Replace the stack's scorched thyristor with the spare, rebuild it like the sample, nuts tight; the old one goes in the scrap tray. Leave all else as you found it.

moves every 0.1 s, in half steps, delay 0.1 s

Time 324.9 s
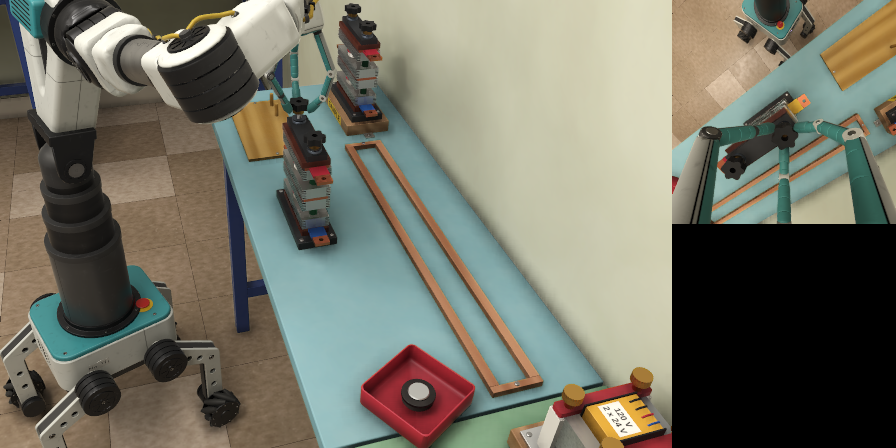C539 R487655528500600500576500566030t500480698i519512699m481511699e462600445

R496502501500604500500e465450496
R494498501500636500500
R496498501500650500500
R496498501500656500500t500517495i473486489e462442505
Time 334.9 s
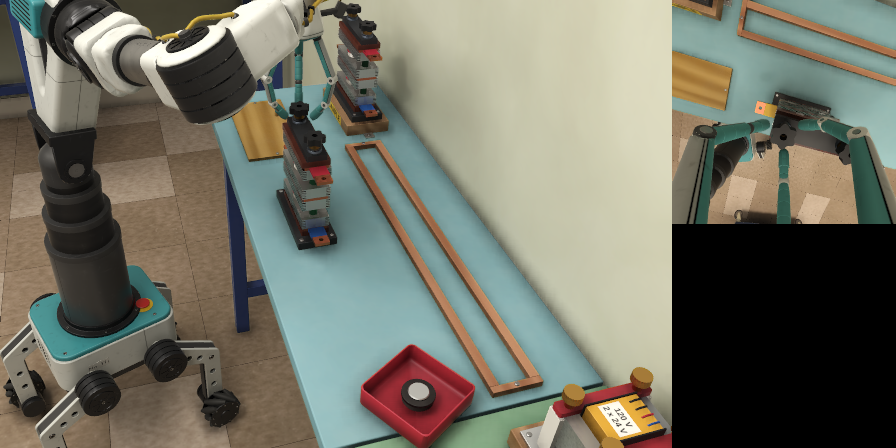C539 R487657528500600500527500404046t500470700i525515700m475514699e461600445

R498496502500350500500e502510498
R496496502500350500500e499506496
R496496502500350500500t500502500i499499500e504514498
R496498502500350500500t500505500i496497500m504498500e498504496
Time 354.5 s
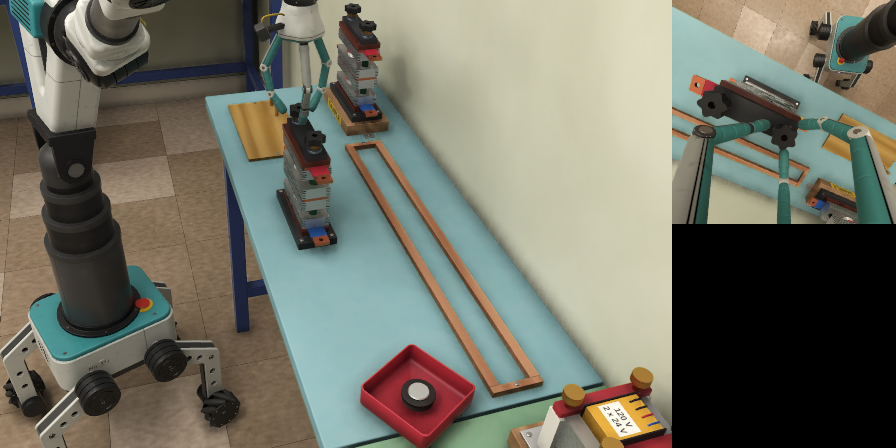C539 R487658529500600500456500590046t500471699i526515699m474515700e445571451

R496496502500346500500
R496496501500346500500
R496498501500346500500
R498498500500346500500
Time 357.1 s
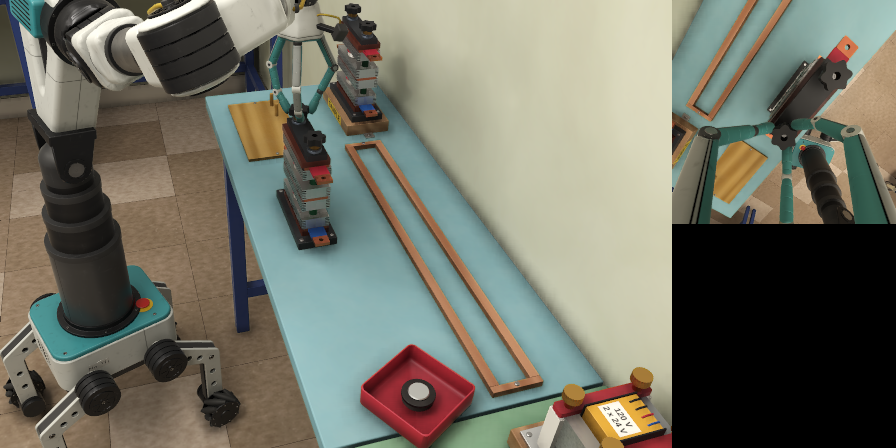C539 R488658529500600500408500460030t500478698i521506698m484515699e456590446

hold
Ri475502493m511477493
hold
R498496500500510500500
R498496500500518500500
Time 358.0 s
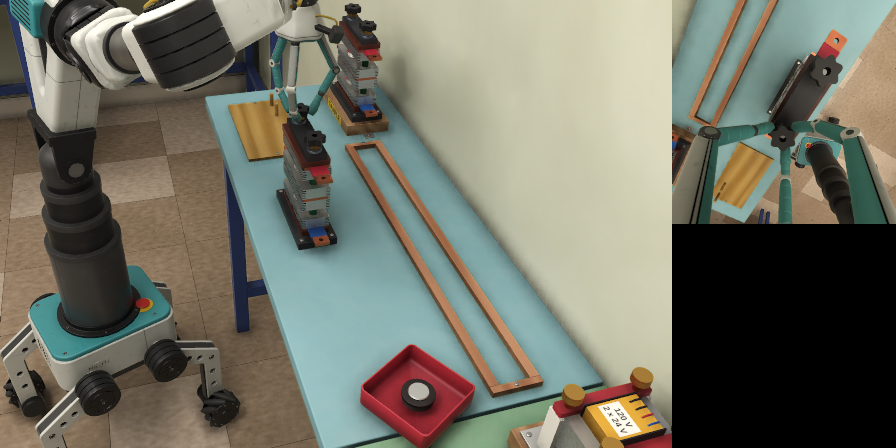C539 R488658528500600500404500471030t500478698i517508698m481514699e455589446

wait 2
Rt500510497i484502496m510482495
Rt500503499i495501499m503494499
R497496506t500499500i501500500m499500500
Rt500499500i501501500m498500500
Rt500499500i500501500m498500500
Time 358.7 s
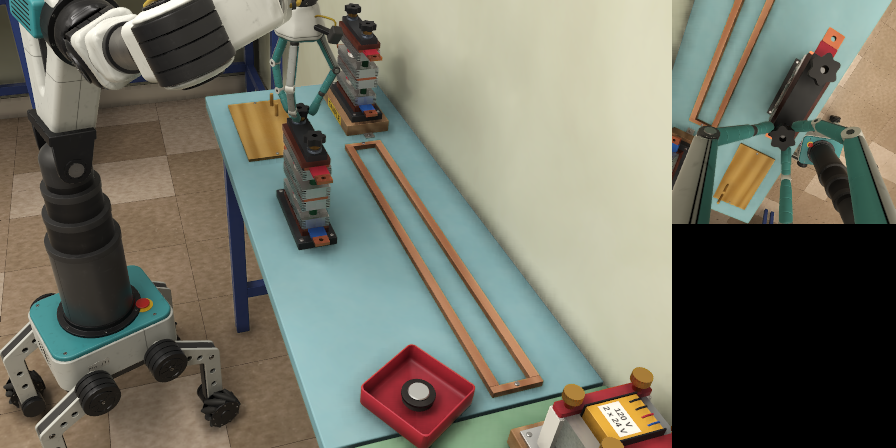C539 R487658528500600500404500472034t500476699i520509699m481515699e455588446

Rt500498500i500501500m498501500
Rt500496500i501502500m497502500
Rt500497500
Rt500499500i501502499
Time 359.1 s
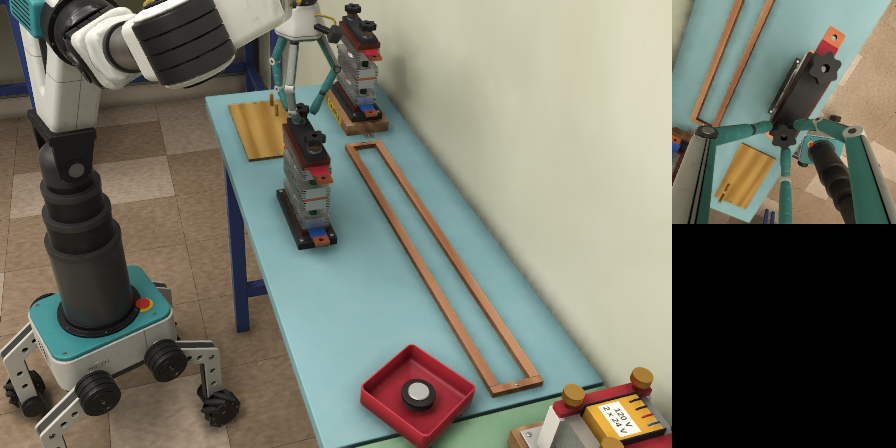C539 R487658529500600500404500472040t500473699i522510699m477516699e455588446

hold
R498494500500494500500i501501500
R498480500500458500500t500499500i502502501m499499500
R499464496500414498500t500499501i502502501
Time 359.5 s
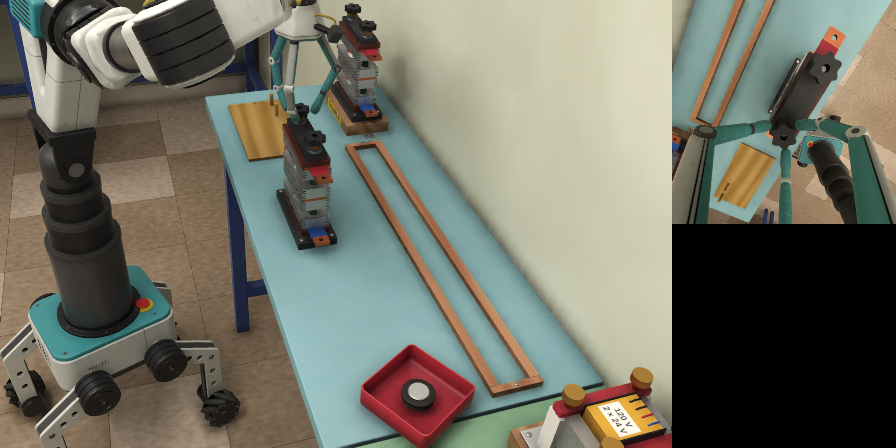C539 R487657529500600500406500467042t500472699i524512699m476516699e455589446

R505452475500380498500t500498501i502502501m498499500
R516448448500366500500e506582471
R524460418500366500500e472566457
R530474399500370500500e448544454
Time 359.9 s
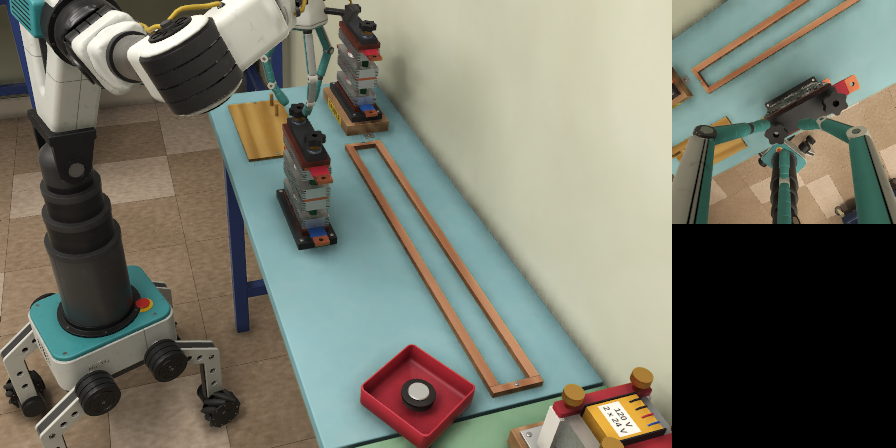C539 R490650522500600501448500414046t500471700i525514700m475515699e456599442

R527498398500370500500i500501500
R524520406498366498500
R518538433498362498500e440504471
R509544463498360498500t500501500i499499500m501499500e457500481
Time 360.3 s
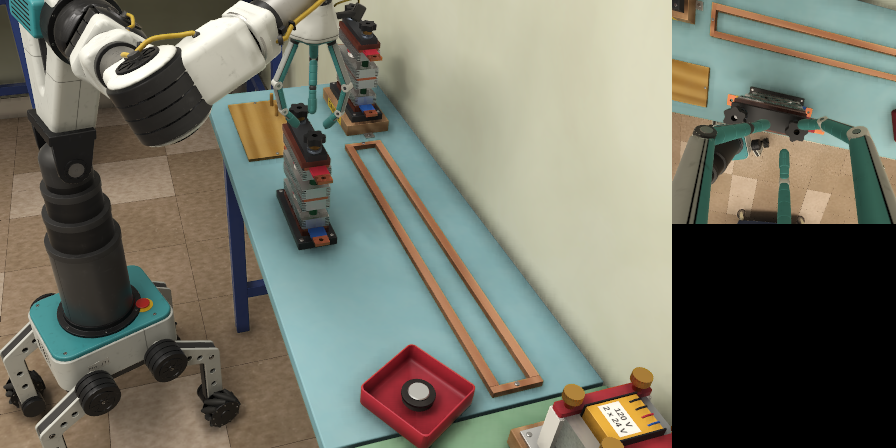C539 R495652506500600501520501402046t500471700i525515700m475515699e446603435

R500534484498390500500t500505500i496497500m504497500
R498520496500432500500t500505500
R498508500500470500500t500505500i496498500m504497500
Rt500505500i495498500m504498500
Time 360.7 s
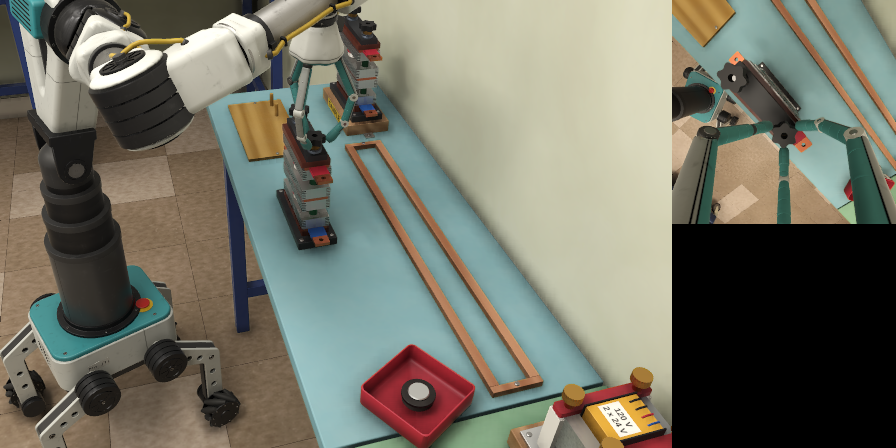C539 R495657504500600500563500422036t500476700i521512700m479512699e443603434

Rt500501500i499500500m501500500
Rt500506498i492495497m507496498
Rt500512496i485490494m515491495
Rt500516495i480488493m520488493
Rm519489493
Rm518489493
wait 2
R498496500500544500500
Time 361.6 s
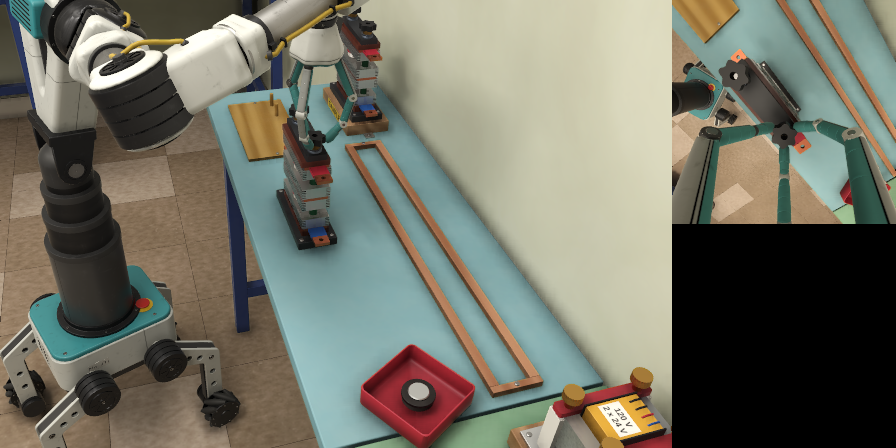C539 R495657504500600500564500423031t500478699i519511699m481511699e444603434

R498496500500588500500
R498496500500622500500
R498496502500634498500i479491493m516488493
R498496500500638498500
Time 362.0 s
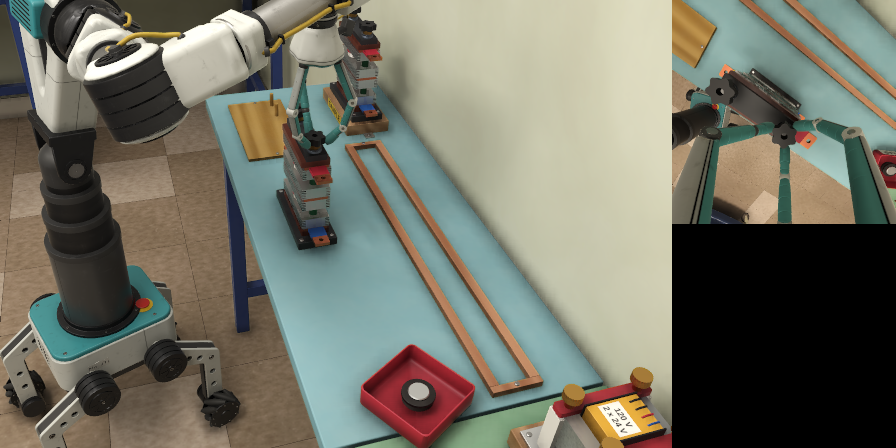C539 R495657504500600500523500403031t500478699i520510699m482512699e441598435

R498496500500640500500
R498496500500642500500e477454509
R498496500500642500500
R498496500500640500500m516487493
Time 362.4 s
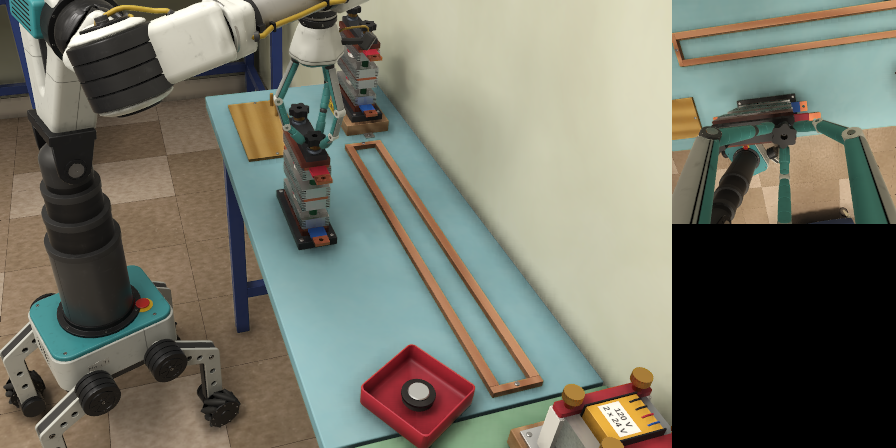C539 R495657504500600500448500415031t500478699i520510699m482512699e437590436

R496496501500640500500
R496496501500640500500
R496496501500638500500
R496496501500622500500
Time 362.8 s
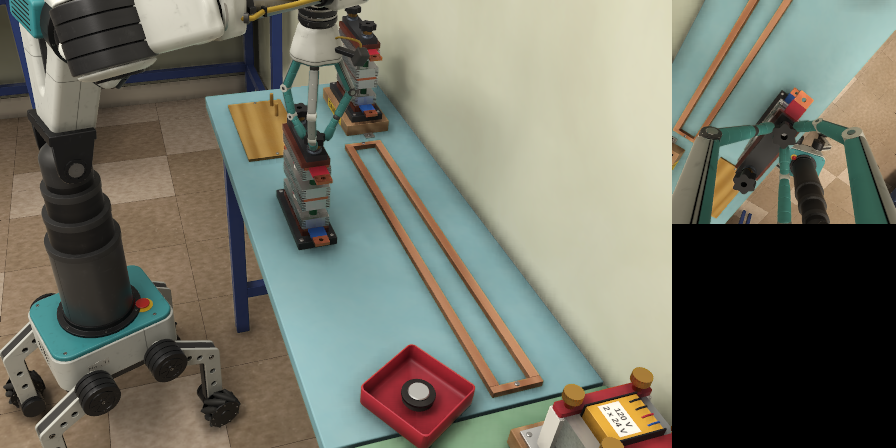C539 R495657504500600500403500476031t500478699i520510699m481512699e433580440

R496496501500600500500
R496496501500578500500
R496496501500560500500
R496496501500540500500i479492493m516486494
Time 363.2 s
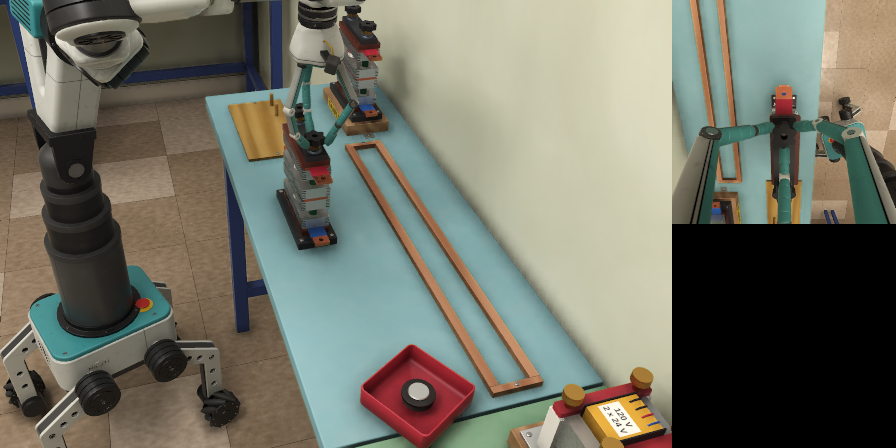C539 R495657504500600500405500531031t500478699i520510699m482512699e430572444

hold
hold
hold
hold
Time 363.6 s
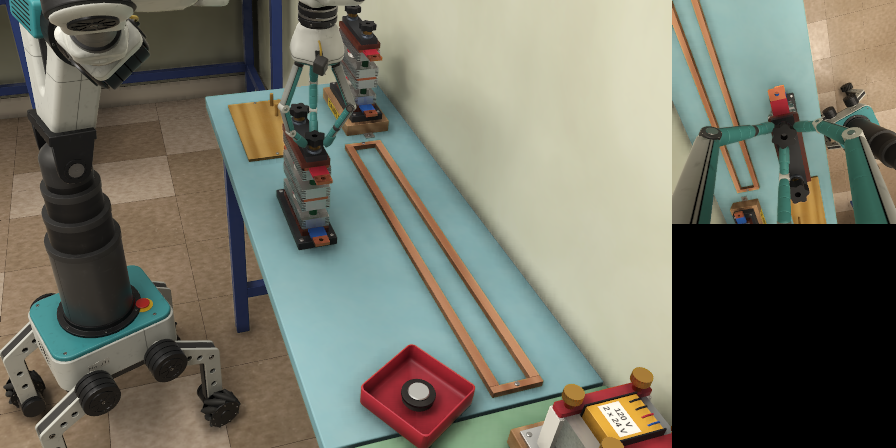C539 R495657504500600500410500543031t500478699i519511699m481511699e429571445

R496496501500548500500e502502500
R496496501500594500500e499492506
R496496501500612500500e500498502
R496496501500600500500i478494493m514483493e501496504
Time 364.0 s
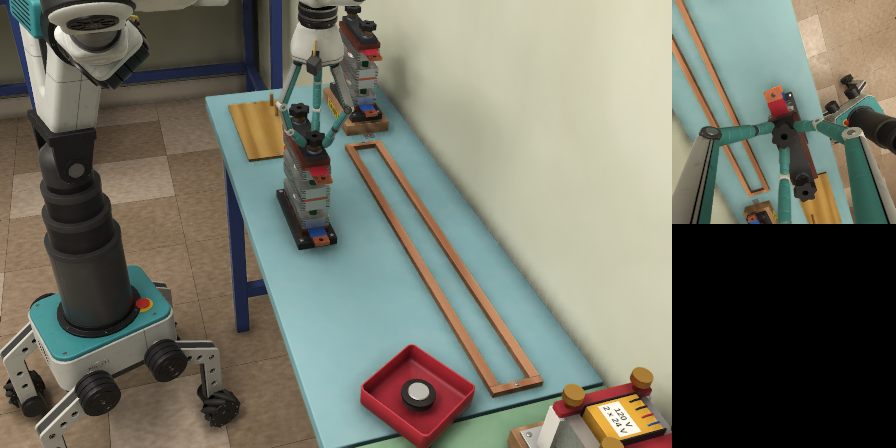C539 R495657504500600500425500567031t500478699i520508699m483514699e429570445

R498496502500578500500i477499494m513479493
R498496502500562500500i476501493m513479493e502500502
R496496502500540500500
Ri475502493m511477493
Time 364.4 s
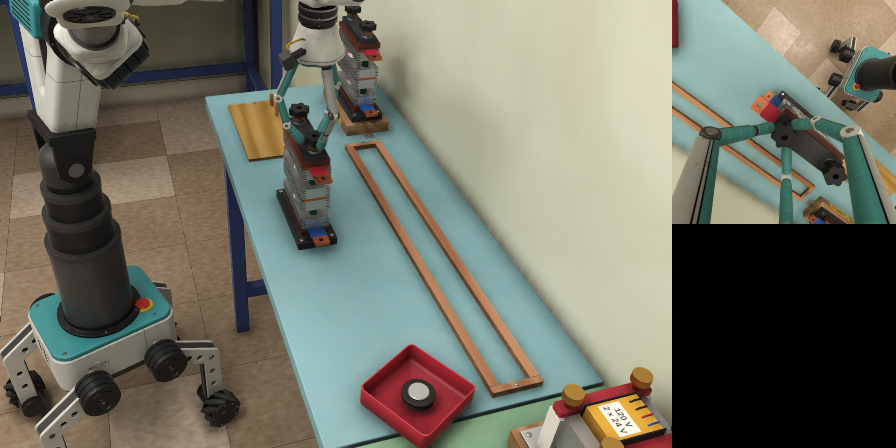C539 R495657504500600500460500592030t500478699i520506699m483515699e428569446

Ri476503494m511476493
Ri476504494m511475493
hold
Ri477505494
R500496502500506498500e505508495
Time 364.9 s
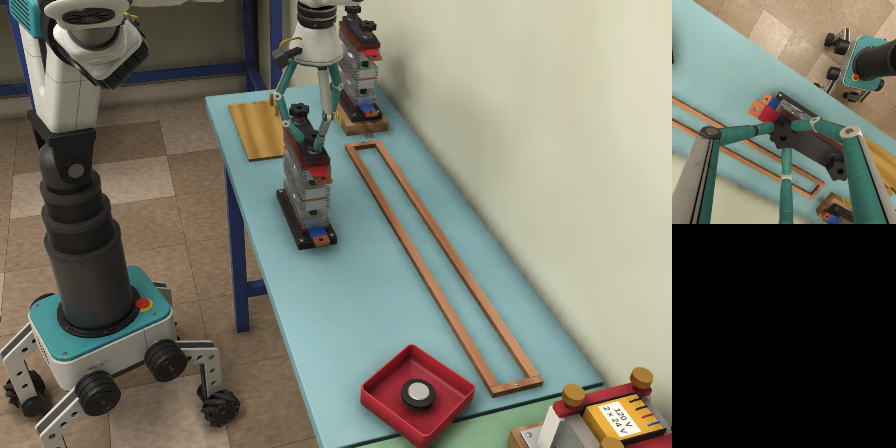C539 R495657504500600500465500594030t500478699i519507698m483515699e428570446

R500496502500514498500e507512493
R500496502500520500500e509514491
R500498502500522500500e509518491
R500498502500518500500
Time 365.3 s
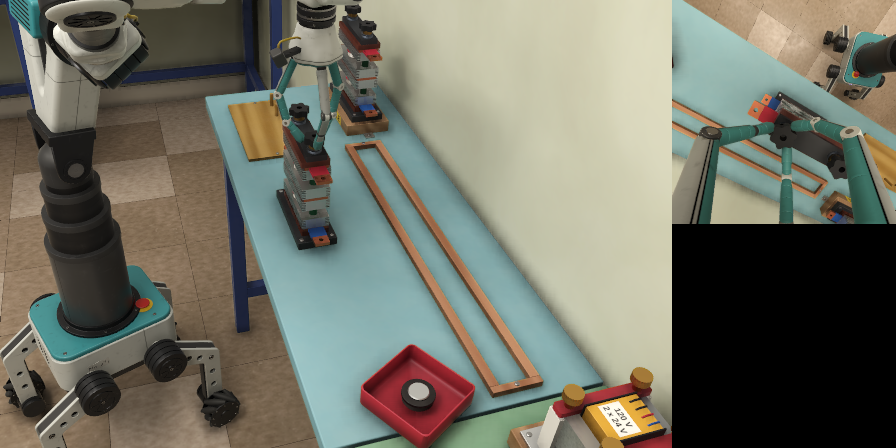C539 R495657504500600500472500596030t500478699i519507698m483515699e429571445

hold
Ri484494495
Ri495487497
Ri497486498m509477493
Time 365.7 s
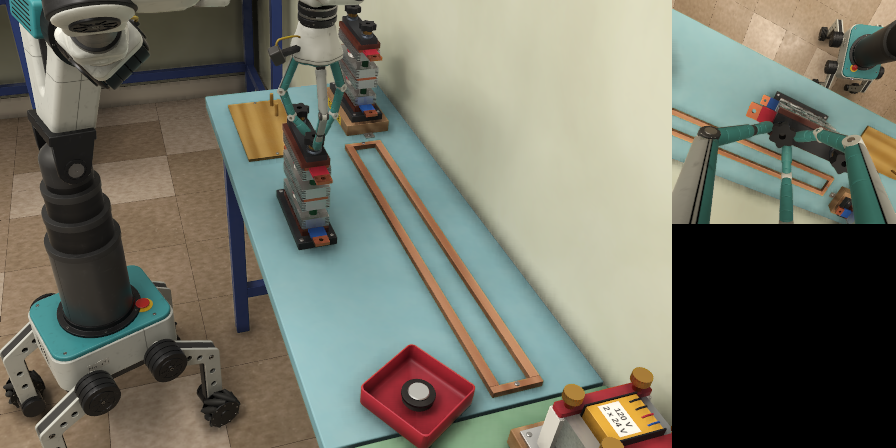C539 R495657505500600500477500597030t500476699i508518697m485514699e430572444

Ri498485498m508477493
Rt500513496i496492498m509489495
Rt500505499i499497499m502494499
Rt500499500i500501500m499500500
R498496496m498500500
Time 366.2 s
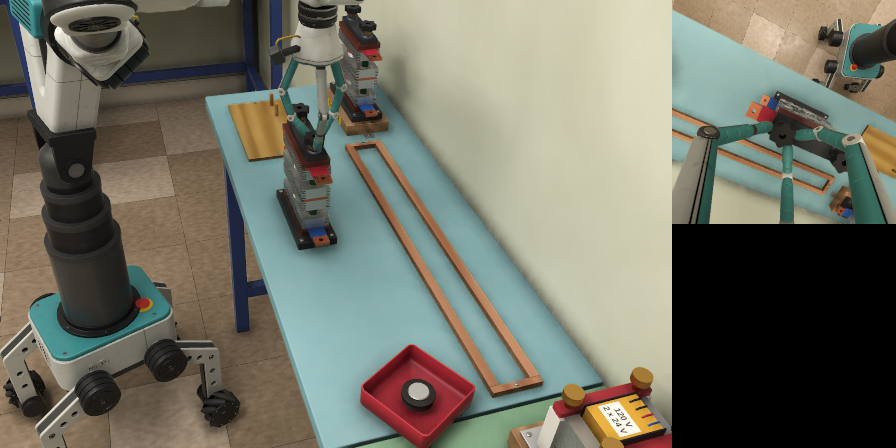C539 R495657505500600500478500598032t500475699i510519697m485515699e430572444

Rt500498500i501500500m498500500
Rt500497500i502500500m498499500
Rt500494500i508501500m493501500
Rt500490500i518503501m486503500
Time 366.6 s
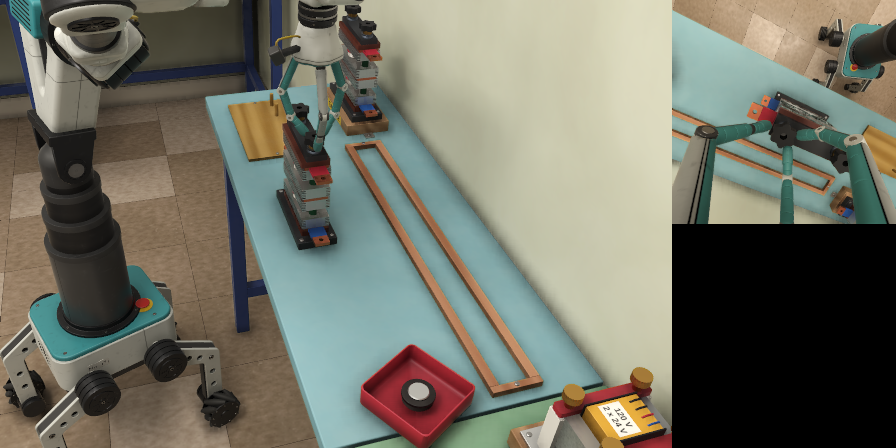C539 R495657504500600500478500598039t500471699i513520698m480516699e429572444

Rt500486500i524503501m482506500
Rt500491500i517501501m488504500
hold
Ri501499500
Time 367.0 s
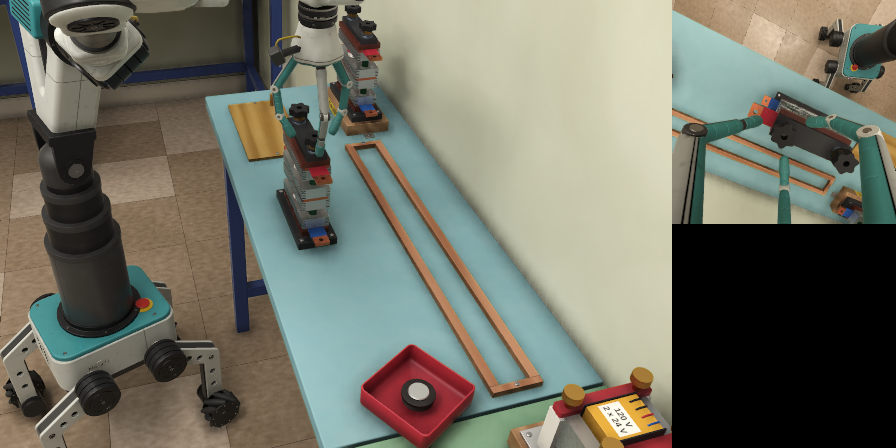C539 R495657504500600500478500597070t500459699i535522699m464521699e429572444

hold
R498492502
R498484502
R498470500
R496454502
R497432510e499490506
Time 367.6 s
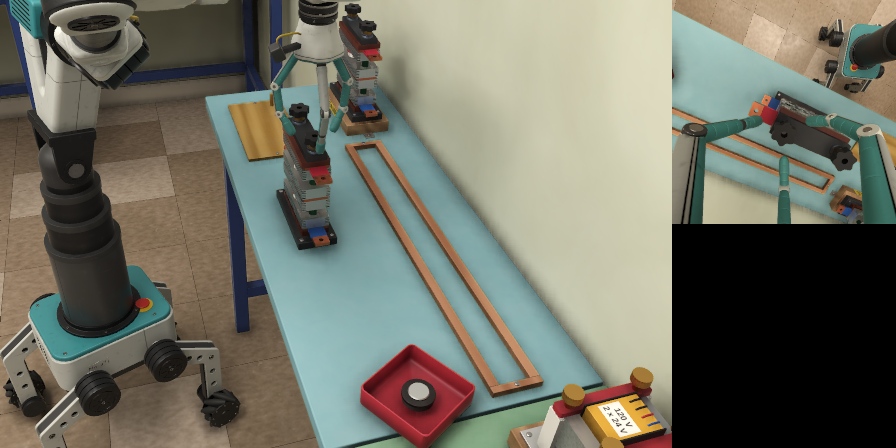C539 R495654504500600500478500598070t500459699i535521699m464521699e429571445

R499414522e513498504
R502408534e529504506
R503414542e534496514
R503430538e529488519
